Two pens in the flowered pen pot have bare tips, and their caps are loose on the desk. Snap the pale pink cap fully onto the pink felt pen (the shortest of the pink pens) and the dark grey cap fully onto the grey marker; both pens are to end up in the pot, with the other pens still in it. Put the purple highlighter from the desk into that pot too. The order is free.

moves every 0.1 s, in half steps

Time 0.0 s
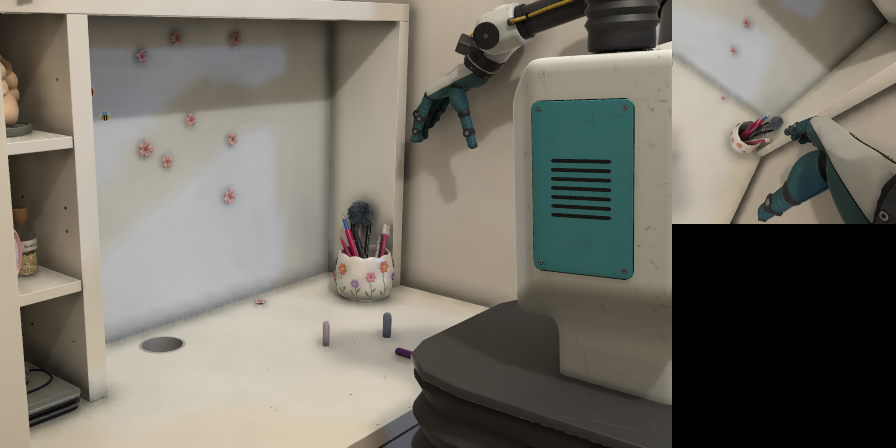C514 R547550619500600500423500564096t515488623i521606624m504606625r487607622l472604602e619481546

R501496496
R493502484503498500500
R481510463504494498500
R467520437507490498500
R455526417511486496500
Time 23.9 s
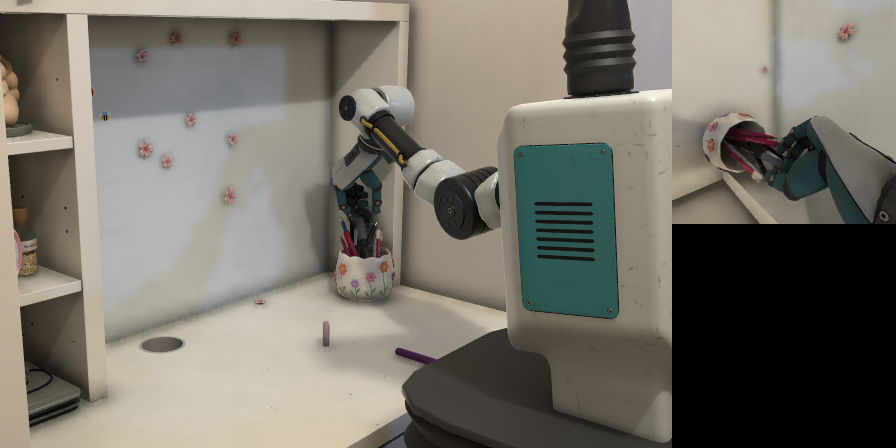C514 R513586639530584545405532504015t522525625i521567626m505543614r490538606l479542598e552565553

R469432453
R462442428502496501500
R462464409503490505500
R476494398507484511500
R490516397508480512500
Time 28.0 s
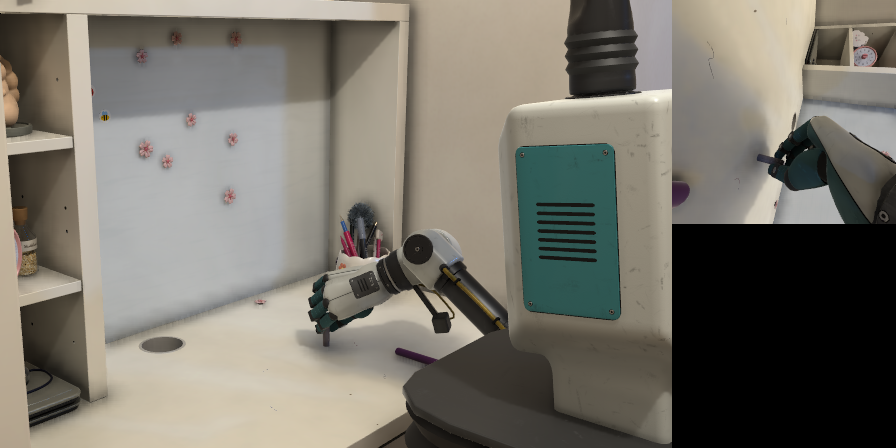C514 R496620568457564563417500444000t521535625i521557626m505543615r490538606l479542598e585618500

Rt501504497i500493498m500502500
hold
hold
Rt499502501m500500501
R500496497t498506501m500499501
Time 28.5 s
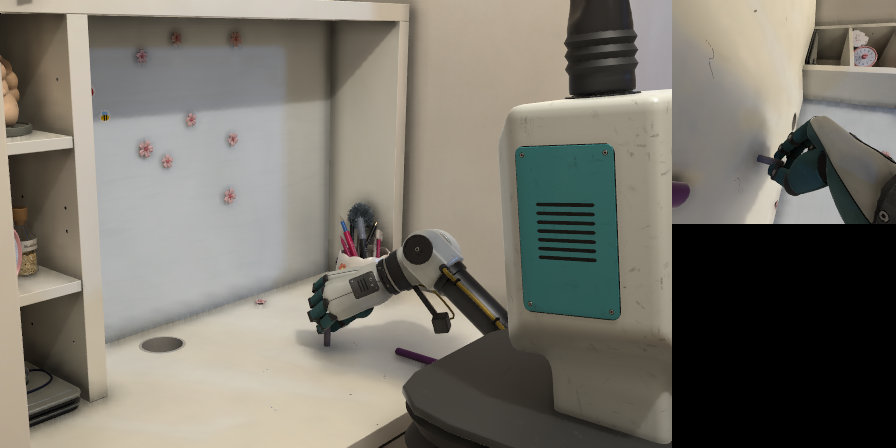C514 R496620568457564563417500444001t522533624i521555626m505543614r490538606l479542598e585618500

R500476497t498508501m500498501
R500452500t498510499
R500430516501506498500t500512497
R499426536501516498500t502512495m500501499
R496434560500528500500
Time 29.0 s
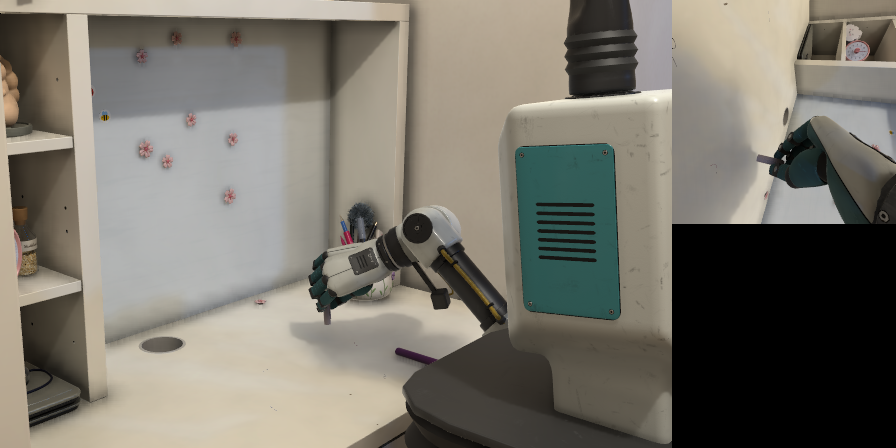C514 R496609572460564565415501447000t520537626i522557626m505541614r490538606l479542598e580617506

R495446580500536500500
R496452591500540500500t501498500
R496452597502540501500t502496500
R498452595502540501500t503496500
R497454592503540500500t504499499
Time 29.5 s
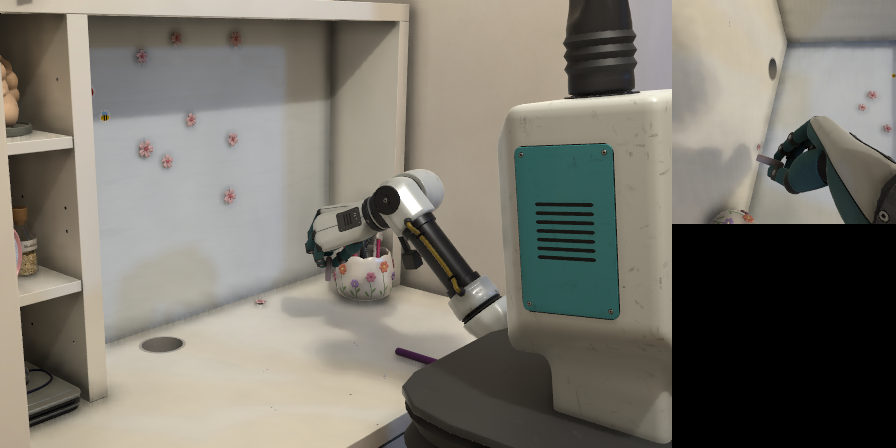C514 R496598594482565574403500477002t522532625i521554626m505543614r490538606l479542598e569610517

R496458578501536498500t503504499i500497499
R495468561501528498500t501509498
R499478536502518501500
hold
hold
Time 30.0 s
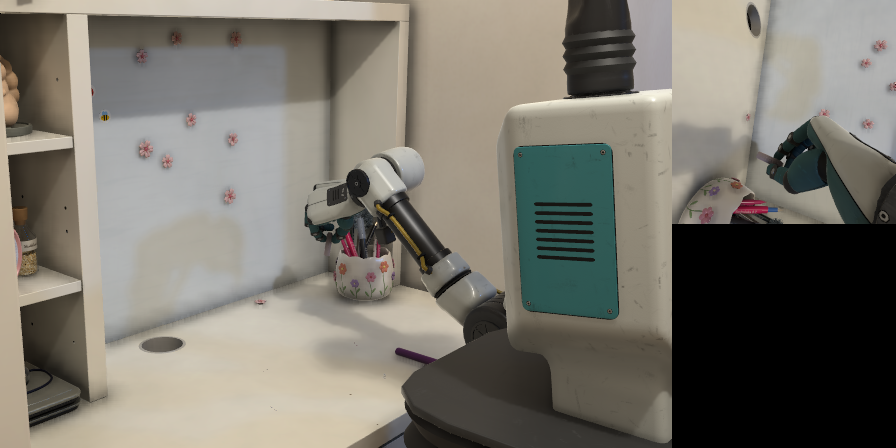C514 R496592608498565576400500497000t524534625i522555626m505543614r490538606l479542598e561604524

Rt496504500
Rt493505500
R497496510500500494500t492507499
R494494532498502487500t495509498
R491490560494504479500t500510497
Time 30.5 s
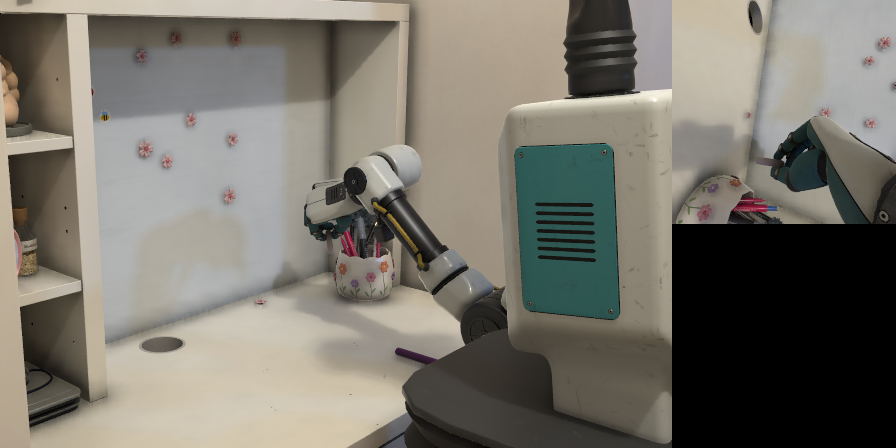C514 R496592610500565576400503497000t516535625i522555626m505543614r490538606l479542598e559602526

R490486583491506471500t503510497m500500501
R490484594490506468500
R492486593492506469500
R495490585492506472500t509498500m500500499
R503494579492504475500t510497500
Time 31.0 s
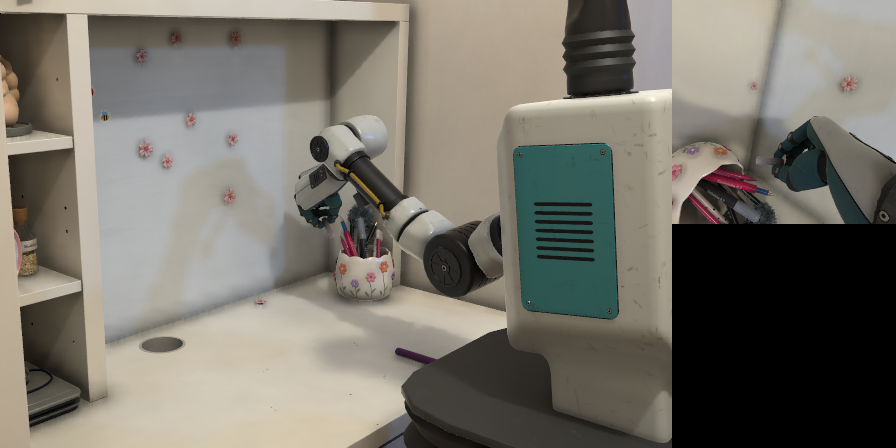C514 R494590632520568570404528501000t518536625i522557627m505543614r490538606l479542598e546580540

R513498571495504478500t510497499
R516504561496504483500t507500498
R517504548498502487500t500504498
R510500525t496507499i500498499
hold
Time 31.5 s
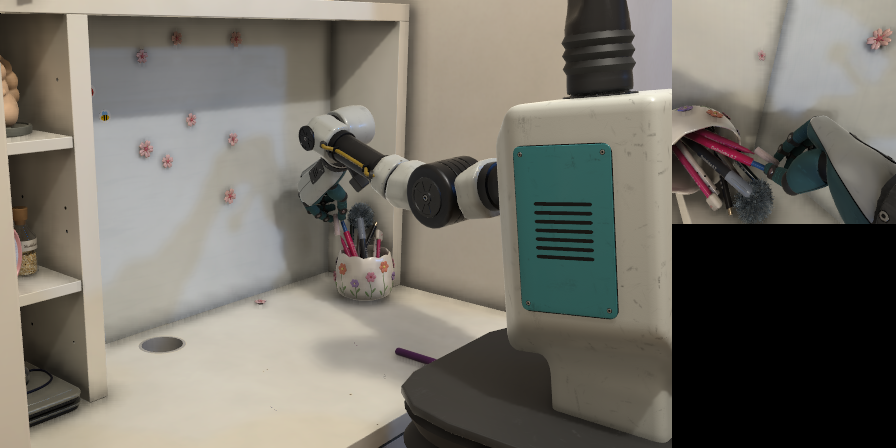C514 R498591647531568567409541502001t527533624i522554625m505543614r490538606l479542598e541559548

hold
R501496496t495503501
Rt492504500
Rt490506499
Rt493509498
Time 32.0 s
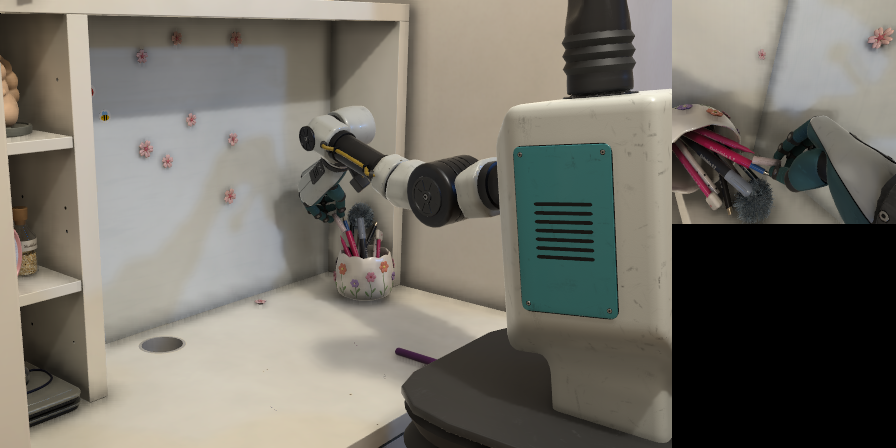C514 R498591647531567567409540502000t517534626i522555626m505543614r490538606l479542598e541559548

Rt499510497
Rt503509497
hold
hold
hold
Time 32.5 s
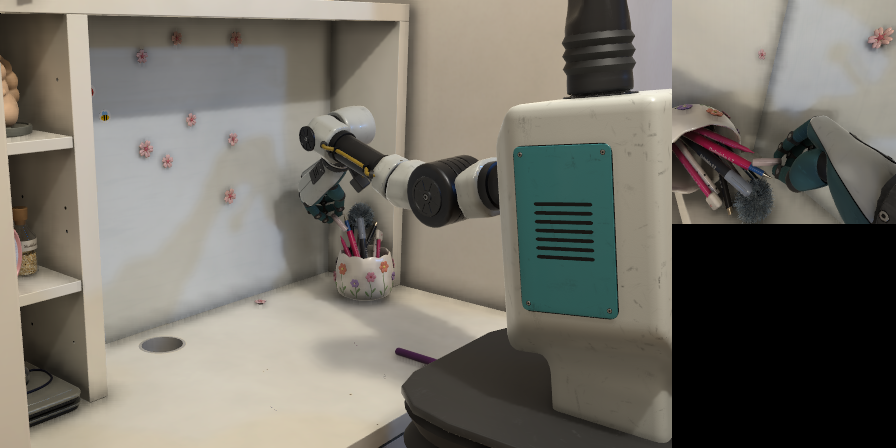C514 R498591647531567567409540502000t516537624i522557626m505543614r490538606l479542598e541559548

R491490474
R482486453
R482492438502498507500
R491498437504496517500
R504510437505492525500
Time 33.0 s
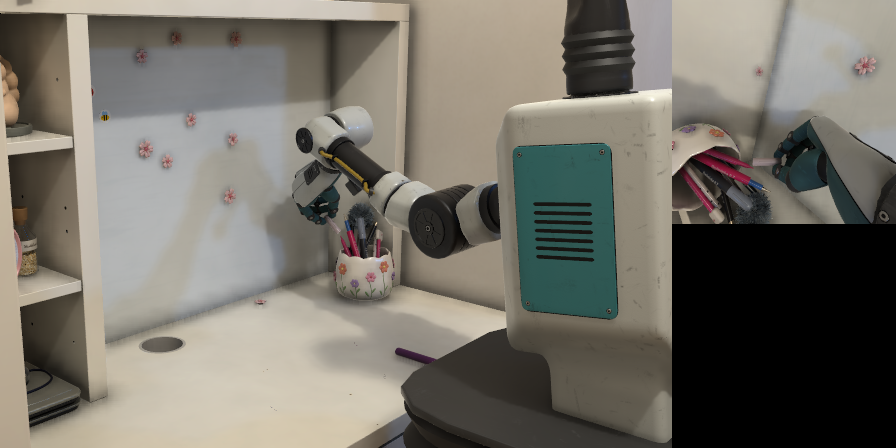C514 R495591637527568568407536501000t516537624i522557626m505543614r490538606l479542598e543572543

R514516441505490534500
R519522440507488538500
R519522440507488541500
R519522440507488541500
R521524442507488541500
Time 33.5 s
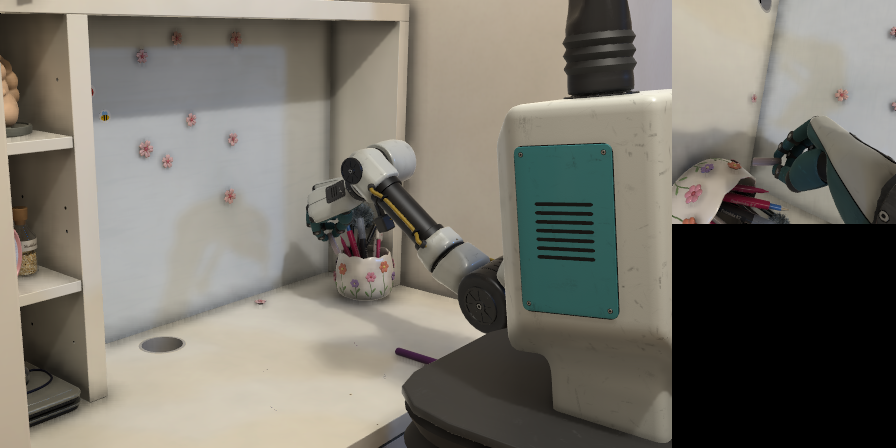C514 R497596623499568574400505493000t516537624i522557626m505543614r490538606l479542598e562597535

R521532444507488541500
R523542449509488539500
R525554458509488536500
R526564470507490532500
R524566481505490528500
